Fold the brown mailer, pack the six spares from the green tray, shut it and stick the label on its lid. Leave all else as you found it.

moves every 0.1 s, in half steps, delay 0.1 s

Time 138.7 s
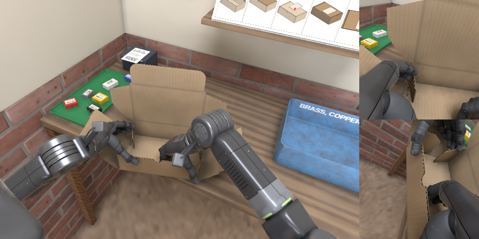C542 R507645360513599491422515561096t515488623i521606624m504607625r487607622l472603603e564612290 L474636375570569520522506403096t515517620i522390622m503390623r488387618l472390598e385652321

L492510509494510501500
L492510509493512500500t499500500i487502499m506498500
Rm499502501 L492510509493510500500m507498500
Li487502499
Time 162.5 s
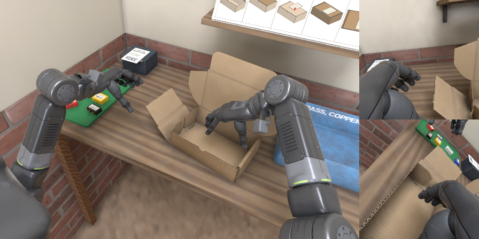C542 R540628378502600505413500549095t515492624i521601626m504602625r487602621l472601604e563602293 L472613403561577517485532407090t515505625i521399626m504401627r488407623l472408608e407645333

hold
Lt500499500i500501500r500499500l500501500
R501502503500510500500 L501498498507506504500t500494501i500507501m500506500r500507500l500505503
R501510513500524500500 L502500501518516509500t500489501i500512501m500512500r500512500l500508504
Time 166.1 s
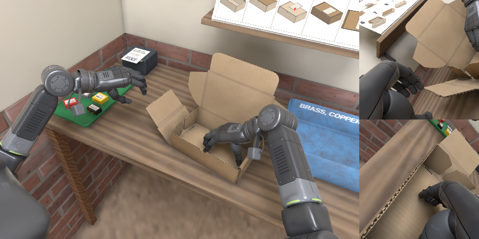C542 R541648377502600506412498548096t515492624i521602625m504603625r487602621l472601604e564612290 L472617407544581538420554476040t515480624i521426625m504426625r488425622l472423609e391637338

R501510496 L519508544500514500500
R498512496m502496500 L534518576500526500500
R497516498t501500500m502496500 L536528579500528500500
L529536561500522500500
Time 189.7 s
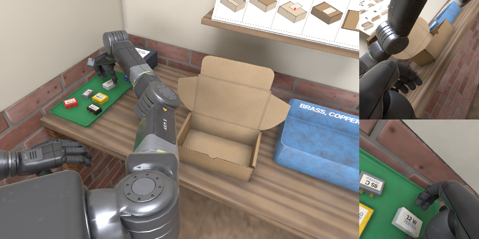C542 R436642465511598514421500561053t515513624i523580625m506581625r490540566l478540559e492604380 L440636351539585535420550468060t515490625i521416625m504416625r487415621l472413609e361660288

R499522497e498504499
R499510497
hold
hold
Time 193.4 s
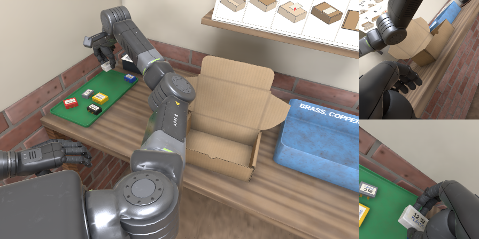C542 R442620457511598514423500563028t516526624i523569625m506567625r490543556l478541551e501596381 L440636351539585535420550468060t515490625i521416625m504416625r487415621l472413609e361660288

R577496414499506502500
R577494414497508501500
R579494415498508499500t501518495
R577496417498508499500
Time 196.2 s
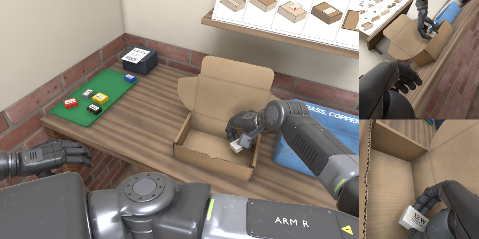C542 R552638380514599510442500582027t514526624i523569625m506567625r490543556l478541551e573575281 L441636350539585535420550468060t515490625i521416625m504416625r487415621l472413609e361660288

R498542503
R497532501t502517496i500493498
R500520500t501508498i500496499m500495498
R498512499t500501500i500501500m500501500
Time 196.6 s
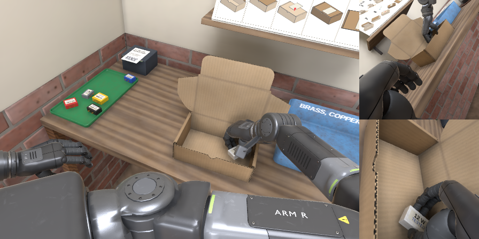C542 R552646381514598511442499582028t514525624i523568624m506567625r490543556l478541551e574576284 L441636350539585535420550468060t515490625i521416625m504416625r487415621l472413609e361660288

Rt500499500
Rt500499500i500503501m500502500
Rt500499500i500504501m500502500
Rt500498500i500505501m500504500
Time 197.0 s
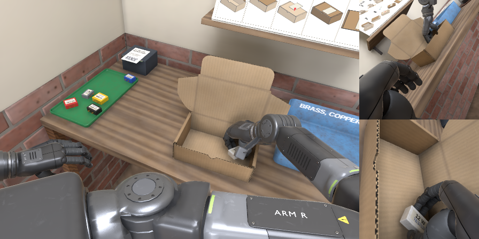C542 R552646381514598511442499582032t514523624i523570624m506569625r490543556l478541551e574577284 L441636350539585535420550468060t515490625i521416625m504416625r487415621l472413609e361660288

Rt500497500i500505501
hold
Rt500499500
Ri501502500
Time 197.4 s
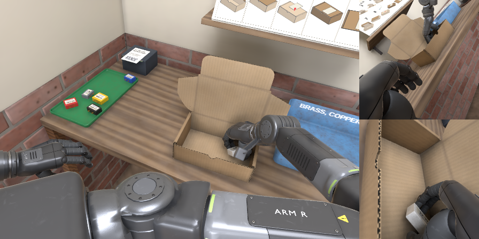C542 R552647381514598510442500582038t514520624i522574625m506572625r490543556l478541551e574577285 L441636350539585535420550468060t515490625i521416625m504416625r487415621l472413609e361660288

hold
hold
R498482499
R497456498
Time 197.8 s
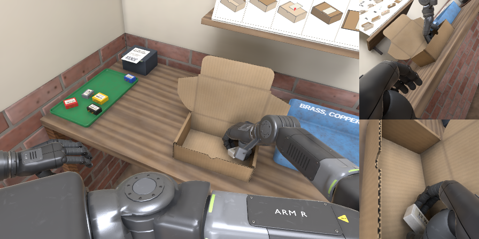C542 R552647381514598510442500582039t514520624i523575625m506573625r490543556l478541551e574576285 L441636350539585535420550468060t515490625i521416625m504416625r487415621l472413609e361660288

R496428495i500499500m500501500r500499501l500499501
R494410491t501499500m500502500r500499502
R484406492t501497500i500501500m500504500r500498506l501498505
R469416496r500499504l501499504e497492493
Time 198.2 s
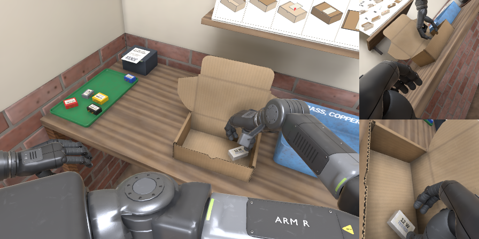C542 R552632379514598510442500582040t514520624i523575625m506574625r490542557l478541552e573574281 L441636350539585535420550468060t515490625i521416625m504416625r487415621l472413609e361660288

R449438507r500498507l501498504
R429460520l500500504
R412482530r500499504
R399496536l500500503
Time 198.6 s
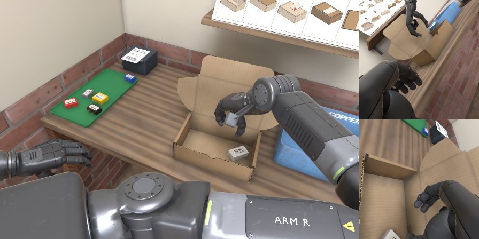C542 R540621381514598510442500582044t515517624i523576625m506577625r490540565l478539558e573572283 L441636350539585535420550468060t515490625i521416625m504416625r487415621l472413609e361660288

R394502540r500500501
R391504540e506518603
R391504540e502534612
R394502540e493548621
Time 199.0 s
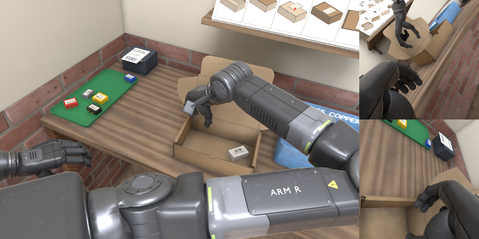C542 R519621390514598510442500582044t515517624i523576625m506577625r490540566l478539560e574572302 L441636350539585535420550468060t515490625i521416625m504416625r487415621l472413609e361660289

R394502540e481560629
R393502537
R394504535500504500500
R399502536502506501500
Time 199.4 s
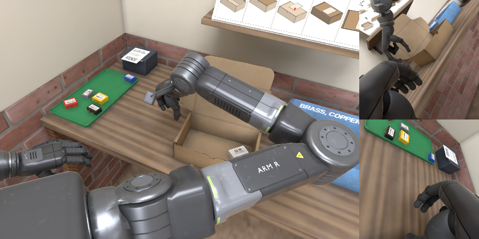C542 R497622398514599510442500582044t515517624i523576625m506577625r490540566l478539560e571584328 L441636350539585535420550468060t515490625i521416625m504416625r487415621l472413609e361660288

R404502535502510501500e428566611
R412500530502514501500
R419500527501518503500
R426504525501522503500
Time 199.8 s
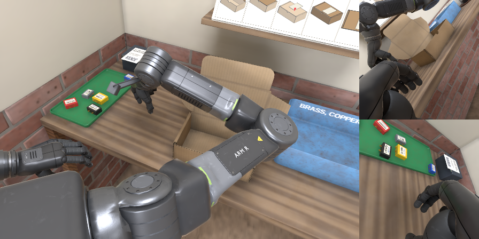C542 R478623405514599508450500586044t515517624i523576625m506577625r490540566l478539560e556599352 L441636351539585535420550468060t515490625i521416625m504416625r487415621l472413609e361660289

R434502523502528504500
R438500521501534506500
R443500520501536506500
R443502520501538506500
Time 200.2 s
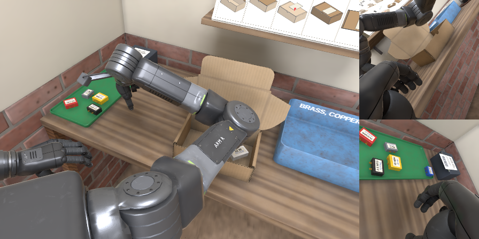C542 R464624410512599505469498595044t515517624i523576625m506577625r490540566l478539560e540605365 L441636351539585535420550468060t515490625i521416625m504416625r487415621l472413609e361660289

R446502519501538506500
R446502519501538506500
R444500518501538506500e427492530
R444502518500538507500e433474528
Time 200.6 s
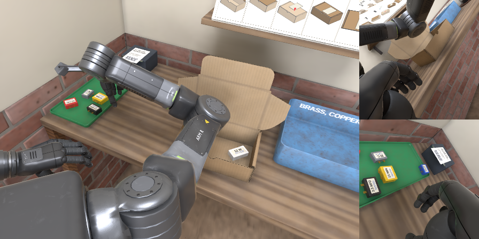C542 R453625415509600503496498600044t515517624i523576625m506577625r490540566l478539560e524607374 L441636351539585535420550468060t515490625i521416625m504416625r487415621l472413609e361660289

R446500519500538507500e437462525
R447502518501538506500e435460521
R447500518501538506500e433460518
R446500516501538506500e431458514
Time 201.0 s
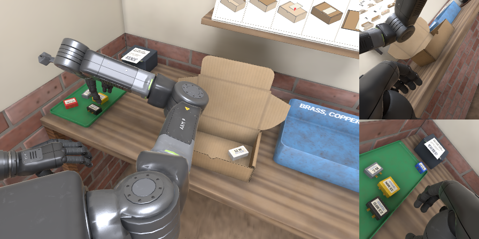C542 R442626419505600501524498597044t515517624i523576625m506577625r490540566l478539560e510601379 L441636351539585535420550468060t515490625i521416625m504416625r487415621l472413609e361660289

R447502518500538507500e428458510
R447502518500538507500e428458507
R459500514501530506500e443468503
R479498505
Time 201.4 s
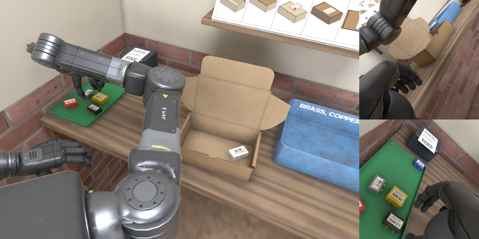C542 R431627423500600500549500587044t515517624i523576625m506577625r490540566l478539560e496592381 L440636351539585535420550468060t515490625i521416625m504416625r487415621l472413609e361660288

hold
hold
hold
hold
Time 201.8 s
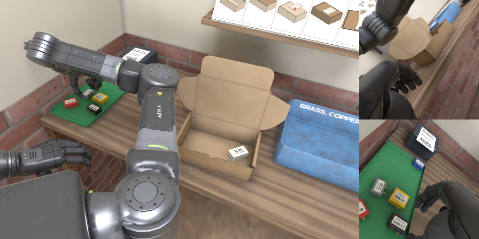C542 R430627424500600500552500585044t515517624i523576625m506577625r490540566l478539560e492590381 L441636351539585535420550468060t515490625i521416625m504416625r487415621l472413609e361660288

R499502497
R500524500e502498501
R499550502e500504500
R499562504500502500500e498518499
R499558502
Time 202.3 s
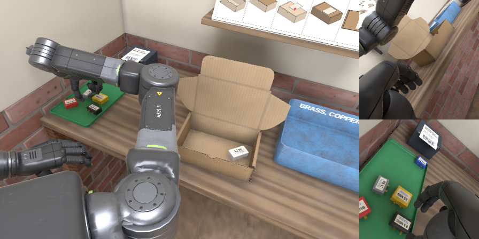C542 R429632424500600500552500586044t515517624i523576625m506577625r490540566l478539560e492591381 L440636351539585535420550468060t515490625i521416625m504416625r487415621l472413609e361660288

R499550502
R498538499
R499532497
R499526497
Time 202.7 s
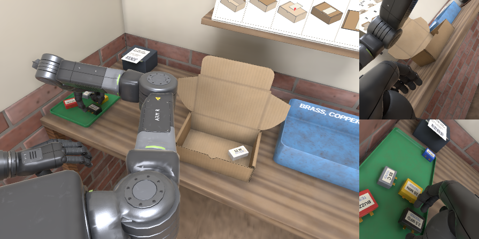C542 R429643425500600500553500585044t515517624i523576625m506577625r490540566l478539560e492596381 L440636351539585535420550468060t515490625i521416625m504416625r487415621l472413609e361659288

R501514498
hold
hold
R499498497t500502500i500498500m500497500
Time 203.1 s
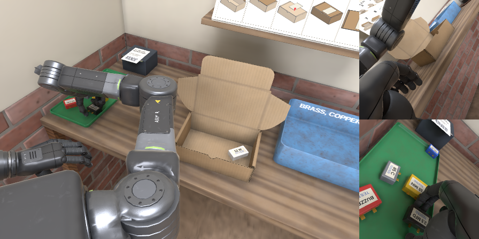C542 R429647425500600500553500585044t515517624i523576625m506577625r490540566l478539560e492598381 L440636351539585535420550468060t515490625i521416625m504416625r487415621l472413609e361659288

Rt500505500i500496500m500495500
hold
Rt500504500i500497500m501495500
Rt500503500i500496500m501495500
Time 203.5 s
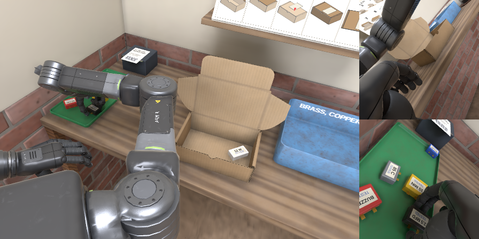C542 R429647425500600500553500585036t515521624i523573625m506572625r490540566l478539560e492598381 L440636351539585535420550468060t515490625i521416625m504416625r487415621l472413609e361659288

Rt500503501m500495500
Rt500503501i500497501m500495500
Rt500504500i500497501m500499500
Rt500507499i500496500
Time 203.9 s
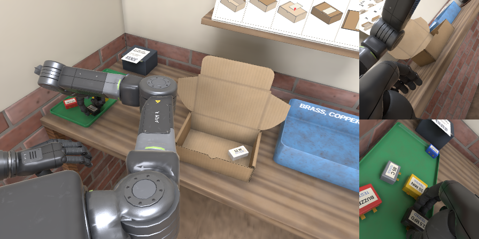C542 R429647425500600500553500585030t515523625i523569626m506568626r490540566l478539560e492598381 L440636351539585535420550468060t515490625i521416625m504416625r487415621l472413609e361659288

Rt500508499m500501499
Ri500499499
Rt501505499i500496499m500496499
Rt502512497i499491498m499491498r500501498l501501498
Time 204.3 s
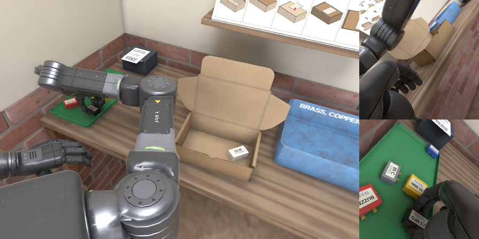C542 R429647425500600500553500585028t514527625i524569626m507569625r490540566l478539560e492598381 L440636351539585535420550468060t515490625i521416625m504416625r487415621l472413609e361659288

Rt502519494i499487497m499488496r500500497
Rt502521493l501501497
Rr500500497
Ri498489497r500500497l500500498
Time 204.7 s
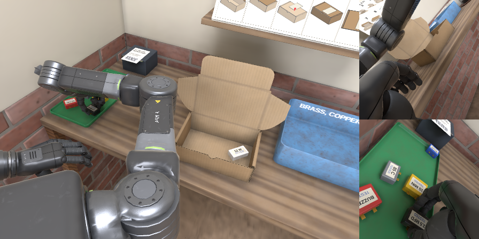C542 R429647425500600500552500585025t515527624i524567625m506566625r491540563l479540557e492598381 L440636351539585535420550468060t515490625i521416625m504416625r487415621l472413609e361659288

Rl500500498
R499486497r500500497l500500498
R499468497
R499442497r500500497l500501498
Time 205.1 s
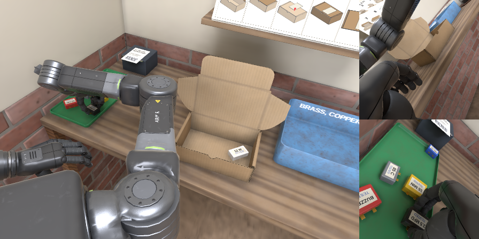C542 R429646425500600500552500585025t515527624i524567625m506566625r491540560l479540555e492598381 L440636351539585535420550468060t515490625i521416625m504416625r487415621l472413609e361659288

R499420497e495456504
R498400496e493434503
R497390493r499501499l500501498e494410498
R497412493e493422496
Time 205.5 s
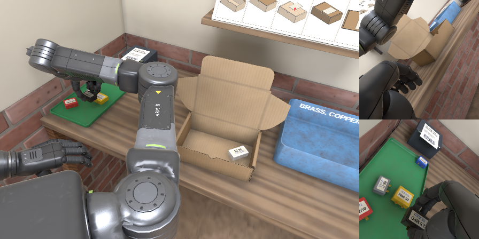C542 R429629424500600500552500585025t515527624i524567625m506566625r491540558l479541553e492589381 L440636351539585535420550468060t515490625i521416625m504416625r487415621l472413609e361660288

R498452496e496454495
R499488497r500501499e496490499
Re497500501
hold
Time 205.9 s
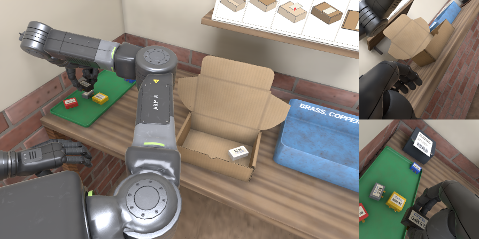C542 R429620424500600500553500585025t515527624i524567625m506566625r490541557l478542551e491578380 L440636351539585535420550468060t515490625i521416625m504416625r487415621l472413609e361660288

Rr500502499
hold
R501498498
hold
hold
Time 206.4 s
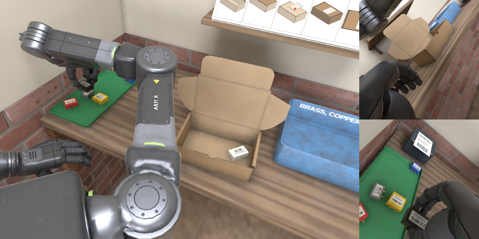C542 R429620424500600500553500585025t515527624i524567625m506566625r490543556l478542551e491579380 L440636351539585535420550468060t515490625i521416625m504416625r487415621l472413609e361660289

R501496498
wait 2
R536496483500484500500e553482497
R569496469500468500500e604480493
R592494460500462500500e628492485
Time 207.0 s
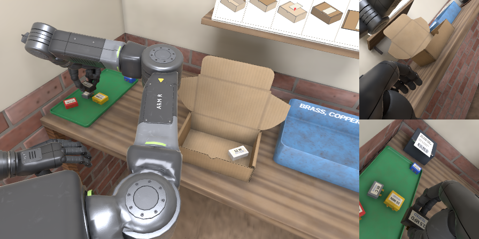C542 R433620422500600500546500589025t515527624i524567625m506566625r490543556l478542551e495577380 L440636351539585535420550468060t515490625i521416625m504416625r487415621l472413609e361660288

R590496459500460500500e624506477
R588494463500460500500e624504465
R585496463498460499500
R586494461498460499500
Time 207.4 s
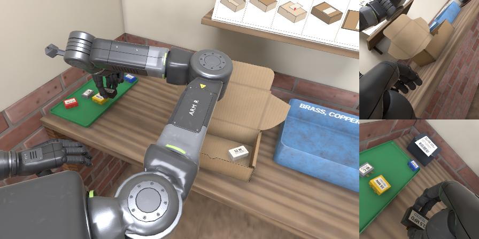C542 R451620415500600501520499598025t515527624i524567625m506566625r490543556l478542551e521577376 L441636351539585535420550468060t515490625i521416625m504416625r487415621l472413609e361660289

R587496460498460499500
R586494461500462500500
R586496461500460500500
R583496462500460500500
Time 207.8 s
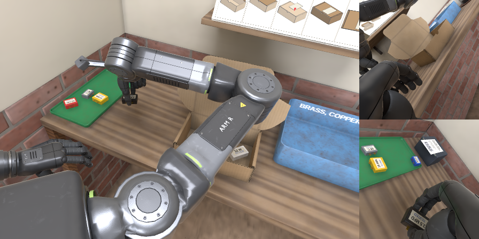C542 R470619407500600501491499600025t515527624i524567625m506566625r490543556l478542551e545580363 L441636351539585535420550468060t515490625i521416625m504416625r487415621l472413609e361659288

R586496461498460499500
R586494461498460499500
R586494461500460500500
R583494462500460500500
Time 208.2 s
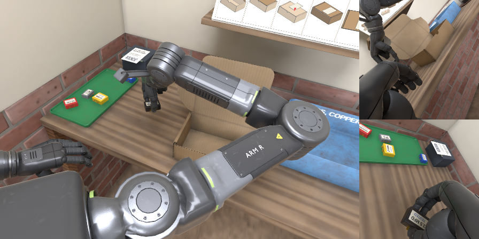C542 R488619399500600500463500593025t515527624i524567625m506566625r490543556l478542551e563586343 L441636351539585535420550468060t515490625i521416625m504416625r487415621l472413609e361659288

R585494463498460499500
R588496463498460499500
R585496463500460500500
R585496463500460500500e517526425
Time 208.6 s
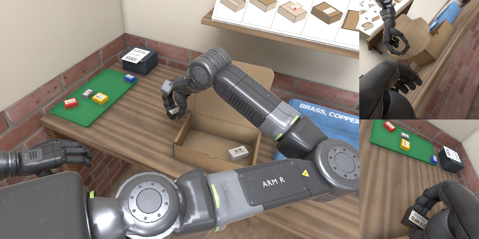C542 R506618391500600500439500579025t515527624i524567625m506566625r490543556l478542551e573590322 L441636351539585535420550468060t515490625i521416625m504416625r487415621l472413609e361659288

R585496463500460500500
R581500465498460499500
R576504466498464499500
R564518473498468499500
